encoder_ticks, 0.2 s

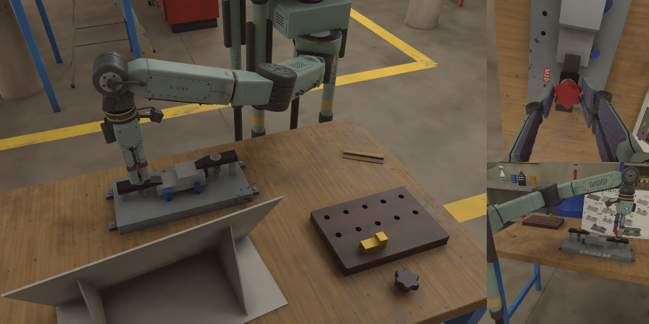R joints 41 105 81 53 82 106 167, 460 -598 117, 0 0 -100, 99 11 0, 40. Torso joints 558. Base. Camera 1218 -601 731, -72 26 -65, 36 93 -2
2513,3248,2970,2654,2986,3259,3949,40,558,0,0,2048

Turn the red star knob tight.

2513,3248,2970,2654,2986,3259,3953,29,558,0,0,2048
